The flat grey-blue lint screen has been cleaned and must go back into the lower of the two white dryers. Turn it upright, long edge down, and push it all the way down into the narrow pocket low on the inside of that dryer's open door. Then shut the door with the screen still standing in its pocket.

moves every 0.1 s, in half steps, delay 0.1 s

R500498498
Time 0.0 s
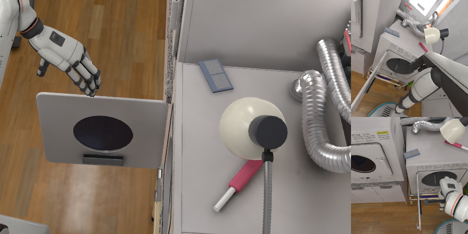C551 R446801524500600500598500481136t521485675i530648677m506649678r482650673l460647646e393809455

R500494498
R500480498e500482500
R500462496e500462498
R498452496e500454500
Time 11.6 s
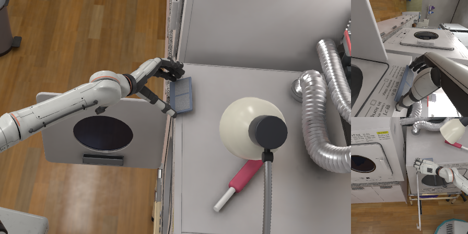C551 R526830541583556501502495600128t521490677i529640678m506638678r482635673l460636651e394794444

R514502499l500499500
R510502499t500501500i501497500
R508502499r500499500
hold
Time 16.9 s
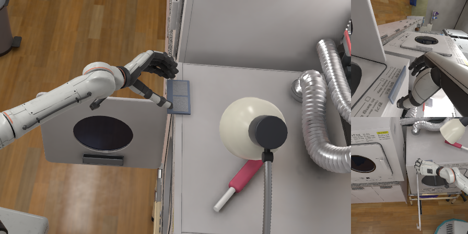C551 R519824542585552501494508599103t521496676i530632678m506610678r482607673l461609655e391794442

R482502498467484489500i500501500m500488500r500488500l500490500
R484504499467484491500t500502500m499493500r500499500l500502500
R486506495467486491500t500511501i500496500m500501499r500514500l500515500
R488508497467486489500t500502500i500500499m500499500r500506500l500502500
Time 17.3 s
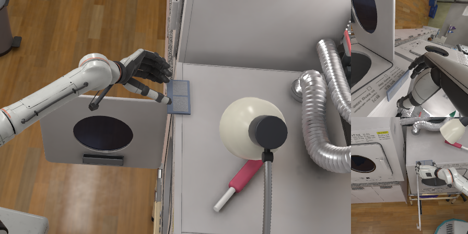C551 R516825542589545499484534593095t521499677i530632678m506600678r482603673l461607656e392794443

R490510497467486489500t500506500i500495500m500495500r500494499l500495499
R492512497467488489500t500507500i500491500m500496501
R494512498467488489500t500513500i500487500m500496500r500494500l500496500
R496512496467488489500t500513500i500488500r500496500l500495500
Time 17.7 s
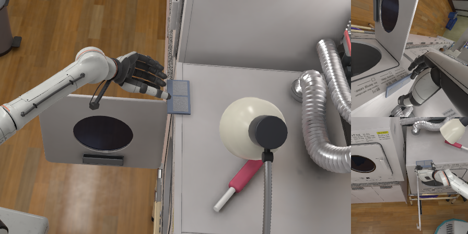C551 R515827542593536498479558579079t521509677i530622678m506596678r482598672l461602655e394794445

R496510496467488489500t500513500i500488500
R496512496467488489500t500513500i500488500
R498514498467490489500t500514500i500488500
R498514496465490489500t500513500i500488500
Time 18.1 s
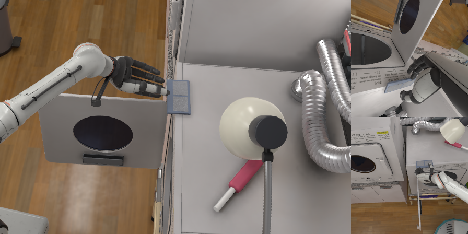C551 R515829541596528498479578559054t521525677i530607678m506595678r482595673l461598655e395795448

R498514498465490487500t500513500i500488500
R498514496465490487500t500508498i500497499m500498499
R500514498465492489500t500501500i500499500m500499500
R500512496467492489500t500500499i499500500
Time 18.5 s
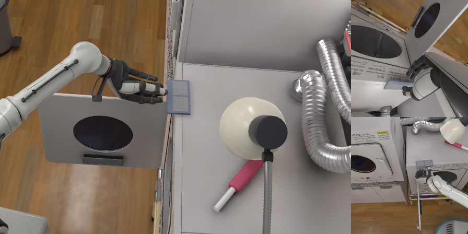C551 R515832541598518500483592534038t521537676i530599678m506594678r482595673l461598655e397795451

R500512498467492489500t501509499i500494500m500498500
R498510498467492489500t500500501i500499500m500501500
R498508500469494489500t500500501i500499500m500500499
R498506498475496490500t499497501i500500501m500502500
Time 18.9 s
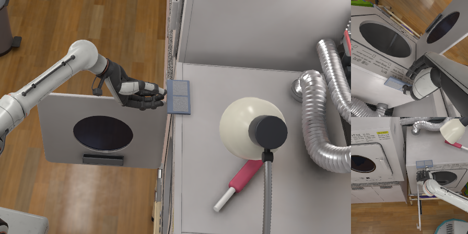C551 R515834541599510503490599509035t522538677i530596678m506594678r482595673l461598655e398796455

R498504498482496495500i500498500
R498502498490498497500
hold
hold
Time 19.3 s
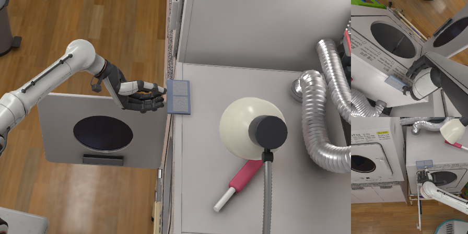C551 R515835541600507504493600500035t521538677i530594678m506595678r482595673l461598655e398796456

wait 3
R500500496
R502500496
hold
hold
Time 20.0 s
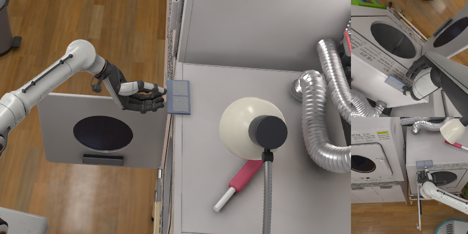C551 R515835541600507504493600500035t521538677i530594678m506595678r482595673l461598655e399796456

hold
R508496501500502500500t500504500i500497500m500497500r500497500l500497500
R518496502t501507499m500499500
R524496502t500502500i500499500m500499500r500498500l500498500
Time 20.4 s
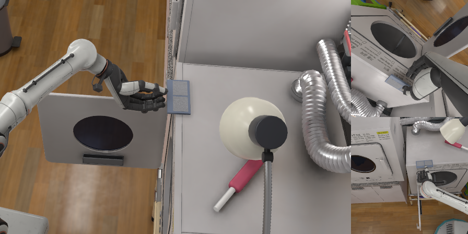C551 R517835541600508503492600500030t521541677i530592678m506593678r482593673l461596655e400797458

R524496500t500503499i500499500m500499500r500496500l500496500
R524496500t500509498i500495499m500497499r500495500l500495500
R520500498t500503500i500496500m500496500
R512498497i500496500m500496500r500495500l500495500
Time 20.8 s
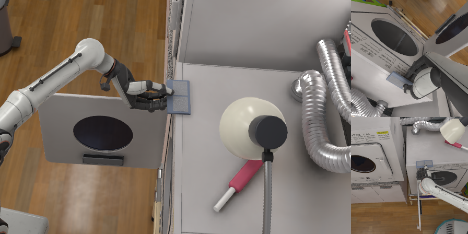C551 R522835542600508502492600500020t522548675i530588677m506591677r482588673l460591655e402797460

Rt500499502i500497501m500497501r500495500l500495500
Rt500502500i500496500m500496500r500495500l501495500
Rt500504500i500495500m500495500r500495500l501495500
Rt500505500i500495500m500495500r500495500l500495500
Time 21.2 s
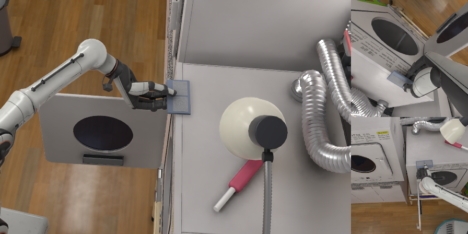C551 R523834542600508503492600500015t522548676i530584678m506586678r482582673l461585655e402797460

R498498498500502500500i500495500m500495500r500495500l500496500
Rt500504500i500495500m500495500r500495500l500495500
Rt500505500i500495500m500495500r500499500l500495500
R496490498t499500500i500495500m500495500
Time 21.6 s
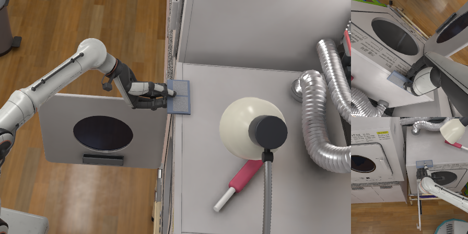C551 R523834542600508502492600500006t522551677i530578678m506580678r482578673l461579655e403798461

R492482497i500499500m500495500
R488472499t500505499i500497499m500499500r500499499l500498500
R488468499t501517495i500494497m500499498r501498499
R490470497t502526492i499489496m500497498r501497499
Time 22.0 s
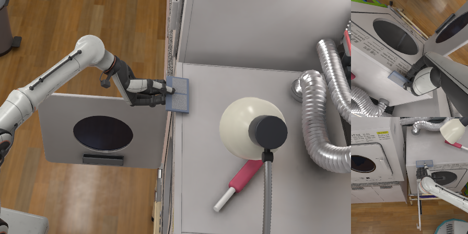C551 R521829542600508502492600500004t521552677i530577678m506578678r482577672l460576655e402797460

R492480497t503528490i499486495m500494497
R494488498t502526490i499485494
Ri499482493m500493496l500499500
Rt502524491
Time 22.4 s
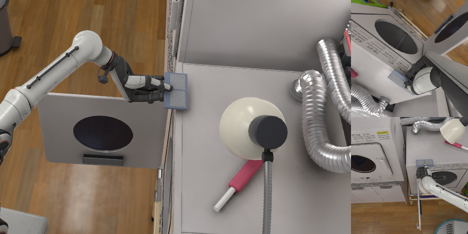C551 R520827542600508502492600500002t522555677i531578679m505578678r483577672l461575655e402797460

Rm501493497r500497499
R498498498500500498500
R488496499504500496500
R474494500510500495500
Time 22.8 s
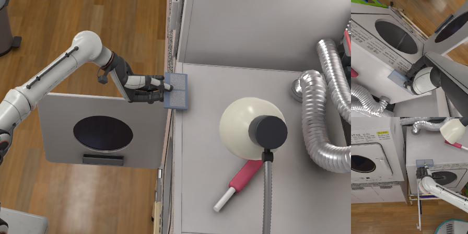C551 R519827542600506502494600501002t522554677i531578679m506577678r482576672l460574655e401797459

R458494496517500491500
R450496494523500490500
R451498490529500488500
R453504486535502491500
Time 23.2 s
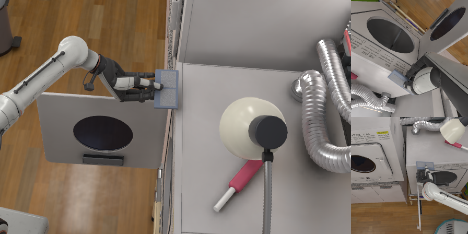C551 R510826541600498502501598518002t522554677i531578679m506577678r482576672l460574655e394795449

R461512483535500493500
R469516481537500495500
R478522480536500499500
R484528481536500501500
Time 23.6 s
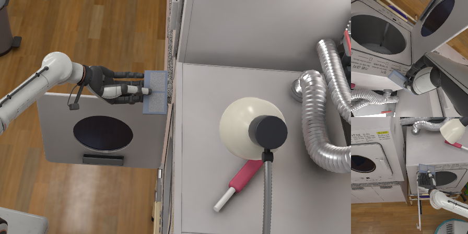C551 R503829538600494500506590544002t522554677i531578679m506577678r482576672l460574655e387794437

R488534481536498503500
R491538483538498507500
R493542483535498509500
R495548486535498513500
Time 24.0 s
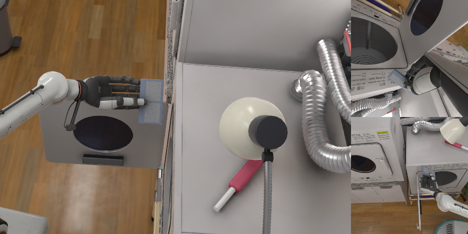C551 R501838534600498499502574567002t522554677i531578679m506577678r482576672l460574655e382795430

R495550488533498515500
R497552488533498517500
R497556490530498521500
R497558490528498522500
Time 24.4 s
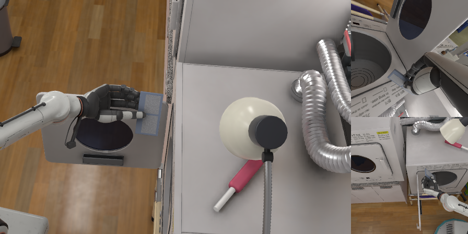C551 R500850533599511501493555583002t522554677i531578679m506577678r482576672l460574655e379796427

R497560492528498524500
R495562492528498524500
R495560494526498526500
R492560495524498528500
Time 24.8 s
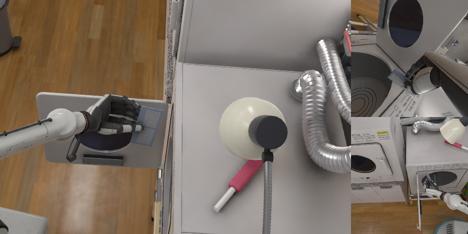C551 R498864532596528507483535592002t522554677i531578679m506577678r482576672l460574655e377796428

R490560497522500528500
R488558497522500530500
R486558497521498532500
R486556497519498532500
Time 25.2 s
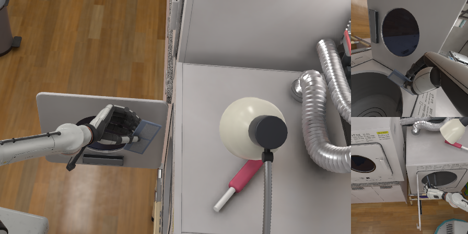C551 R495878532587547514477514596002t522554677i531578679m506577678r482576672l460574655e379795431

R484554499518500530500
R484550501518500530500
R482550502517498532500
R480548502517498534500
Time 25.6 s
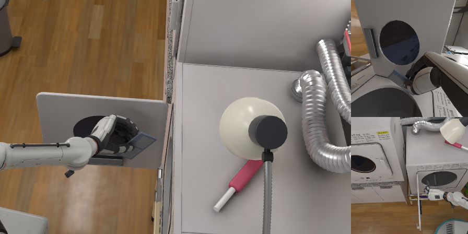C551 R491891533574564522475496597002t522554677i531578679m506577678r482576672l460574655e383794436

R478546502517500534500
R478544504515500533500
R477542506515498533500
R475540506515498533500
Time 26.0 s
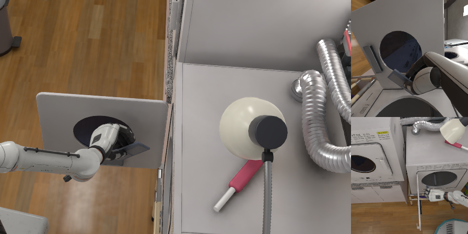C551 R485902535555577531478478595002t522554677i531578679m506577678r482576672l460574655e391794441

R473538506515498533500
R473538508515496533500
R473538510513496533500
R471536512513496533500
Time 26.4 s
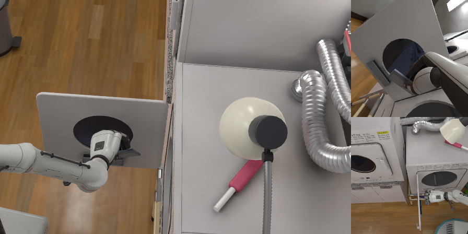C551 R478911537533585541483462591002t522554677i531578679m506577678r482576672l460574655e401795447

R471536512513496533500
R471536512513496533500
R471532512514496529500
R473528512512496525500
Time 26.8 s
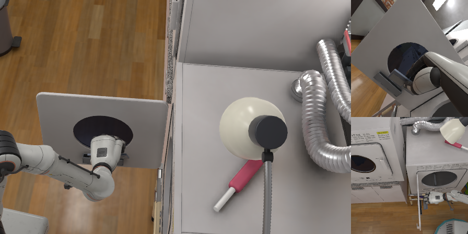C551 R470919541511586550491451587002t522554677i531578679m506577678r482576672l460574655e414799452

R479520508506496519500
R486512505505498512500
R494504501
hold
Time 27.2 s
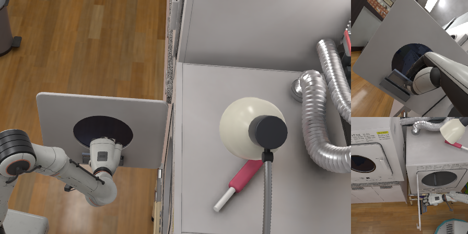C551 R467922543502584554495446584002t522554677i531578679m506577678r482576672l460574655e419801455

R500498498500500500500
hold
R498500500
R499506508
R499512516
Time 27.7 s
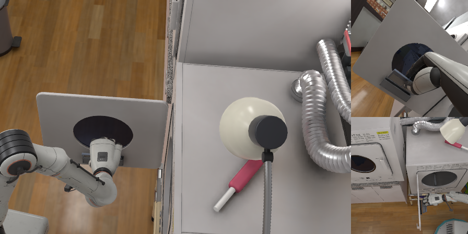C551 R467923543502584554495447584002t522554677i531578679m506577678r482576672l460574655e420801455

R498516520
R498516518498500498500
R499514512
R499512506
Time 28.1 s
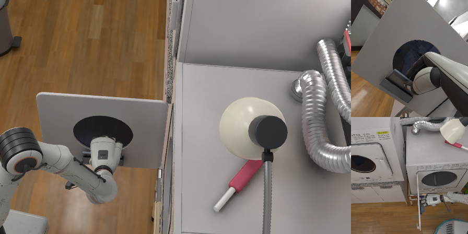C551 R467927547502585553495448585002t522554677i531578679m506577678r482576672l460574655e423803459

R500512502
R500512502498500500500
R498512502
R498510502
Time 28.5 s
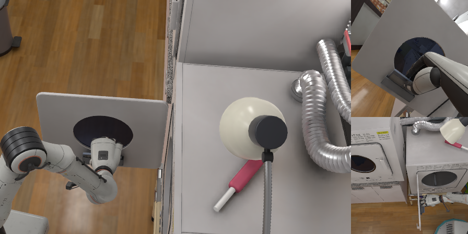C551 R467930548502586552495448586002t522554677i531578679m506577678r482576672l460574655e425804460

hold
hold
hold
R500498498504500500500t501512496i499491496m500497498r500498499
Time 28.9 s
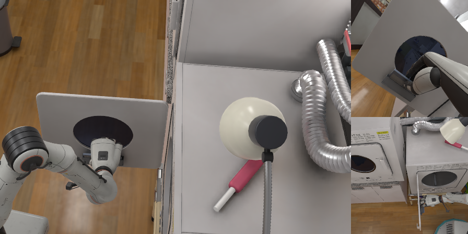C551 R467931548502585552494448585002t522554677i531578679m506577678r482576672l460574655e425805461

R500498496512502501500t500501500i500499500m500499500r500499500
R499496494520502504500t500499500i500501500m500501500r500501500l500501500
R498496496526502504500t500499500i500502500m500502500r500502500l500502500
R500496496532504503500t500499500i500502500m500503500r500503500l500503500
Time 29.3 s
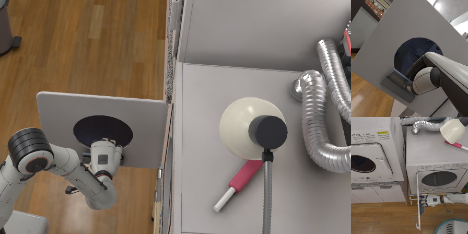C551 R467930548501578562497438578006t522552677i531580679m506579678r482577672l460575655e431808462

R501496494536504503500t500498500i500503500m500503500r500503500l500504500
R501498494534502505500t500494499i500507499m500506500r500508500l500510500
R500498496528502504500i499505499l500511500
R498496498520502502500t499497500l500509500
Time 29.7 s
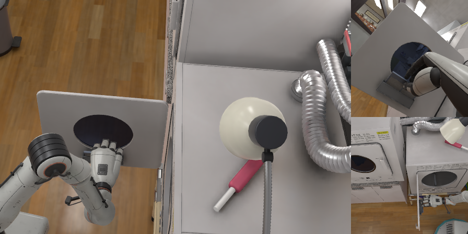C551 R467928548502562579500421562016t522547676i531585678m506584678r482585672l460585655e442816464

R498494500512502501500t499505500i499496500m500497500r500497500l500496500
R498490500m500495500l500495500
R496488500t500507500i500495500r500495500l501495500
Rt500501500i500495500m500495500r500495500l501495500
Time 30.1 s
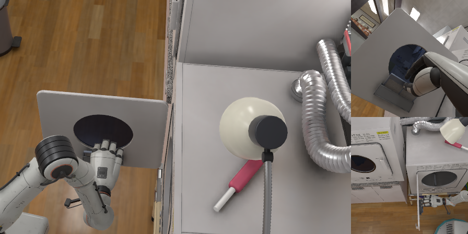C551 R467926548502558582501418558010t521550677i530582678m506581678r482582672l460582655e444818465

Ri500495500m500495500
Ri500495500m500495500r500495500l500495500
Ri500495500m500495500r500495500
Rt500505499i500499500m500500499
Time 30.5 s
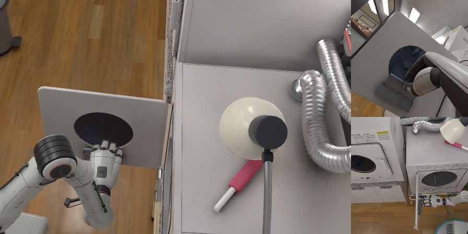C551 R467926549502558582501418558004t521550677i530576678m506575678r482576673l461577655e443818465

Rt500504500i500498500m500498500r500498500
Rt500506500i500498500
R498496500t500505500
Rt500501500
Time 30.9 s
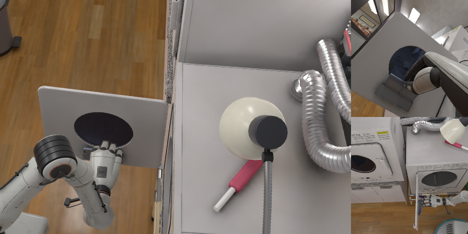C551 R467926549502557582501418557000t521556677i530574679m506573678r482574673l461576655e443817465

Rt501505498i500497498m500499499
Rt501508497i500495498m500498499
Rt501511497i499494498m500497499
R500498502t500503499i500498499m499500500
R499498506502502500500
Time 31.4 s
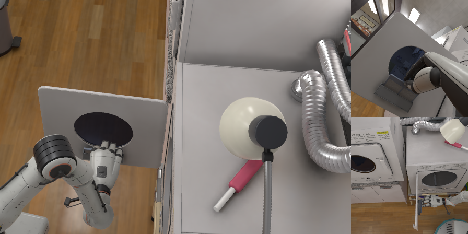C551 R467926549502557582501418557000t521559676i530573678m506572677r482574673l461576655e443817465

R497500508500504500500m500501500
R495500510500504500500
R497498510500504500500t501502500
R497500510500504500500
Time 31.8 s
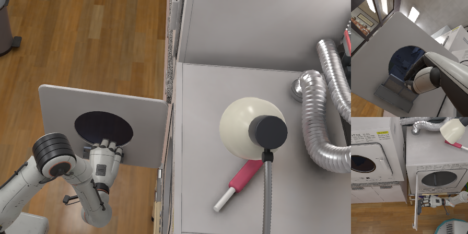C551 R467926551504557582503418557000t521558676i530574678m506573677r482574673l461576655e442817467

R497500510500504500500
R497500510500504500500
R498498506500504500500
R498498502
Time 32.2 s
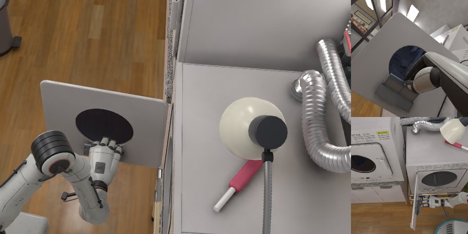C551 R467926553506558581505418557000t521558676i530574678m506573677r482574673l461576655e441817468

hold
hold
R498504504500502498500
R497512508500506498500
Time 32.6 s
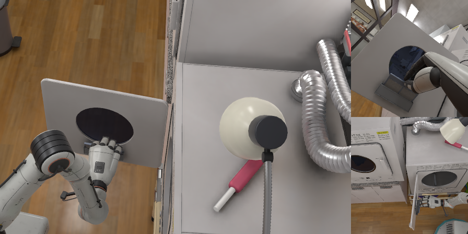C551 R466926554507558581505418557000t521558676i530574678m506573677r482574673l461576655e441817469

R495516510500508500500
R497518508500508502500t501505498i499495499m500497499r500496500l500496500
R497520508500506502500m500494498
R497522508500506502500
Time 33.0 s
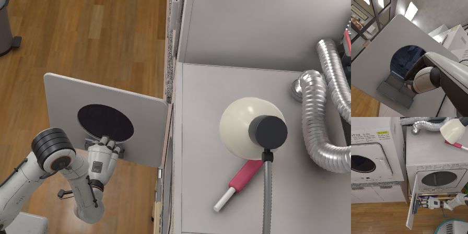C551 R466930556512557581508418557000t521559676i530574678m506574678r482571673l461574655e442820472

R498512506500504500500m500497499r500503500l500503500
Rt501506498
Rt501508498i499495498
hold
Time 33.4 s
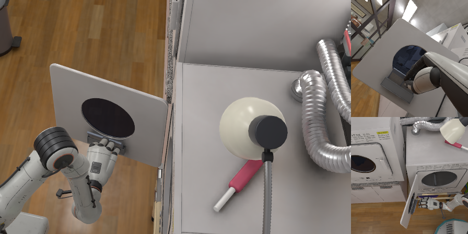C551 R466931557513557581509418557000t521559676i530573678m506571677r482574673l461576655e442821474

Rt501502500i500498499m500501500
Rt501501499
Ri500498499
hold
R498496500500502500500
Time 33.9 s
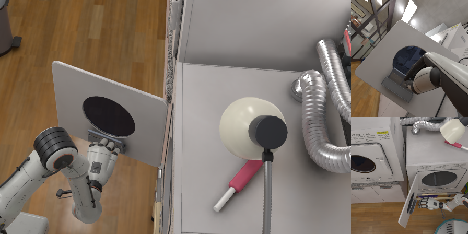C551 R466931557513557581509418557000t521558676i530574678m506572677r482574673l461577655e442821474

R497492508500506500500
R495490516500510500500
R492488519500514500500
R494484522500518500500
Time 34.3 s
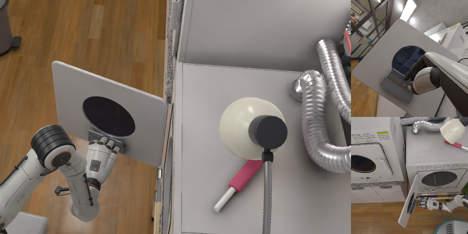C551 R466930559517558580512418556000t521558676i530574678m506572677r482574673l460577655e438819477

R494482524500518500500
R494484524500518500500
R496488526502516498500
R497492530500516498500
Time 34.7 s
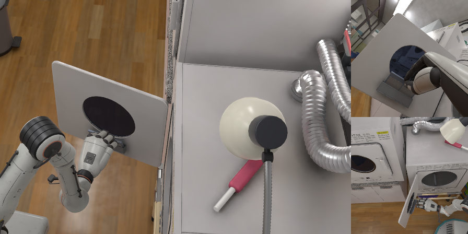C551 R465927565528558577520418554000t521558676i530574678m506572677r482574673l460577655e430816481

R503496538500518498500
R504498545500518498500
R508500549500520500500t501507499i500496499m500499500
R510498549500522500500t502515495i499491497m501496499
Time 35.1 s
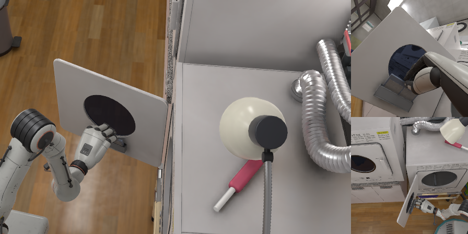C551 R467926573538557573526418551000t521558676i530574678m506572677r482574673l461577655e423817488

R510498547500524500500t501508497i500495498m500498499
R510498543500522498500t501500500i500498499m500501500
R509498537500518498500m500501500
R508498529500514500500
